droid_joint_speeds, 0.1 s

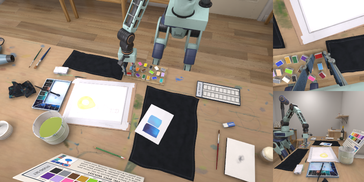R joints 28 45 -1 98 1 37 -35, 486 -244 33, 0 0 -100, 10 -100 0, 38. Torso joints 327. Base. Camera 1176 5 936, -52 -16 -84, -26 97 -2

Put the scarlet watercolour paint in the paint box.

[0.00, 0.00, 0.00, 0.00, 0.00, 0.00, 0.00, 0.86, 0.000, 0.000, 0.000, 0.00]
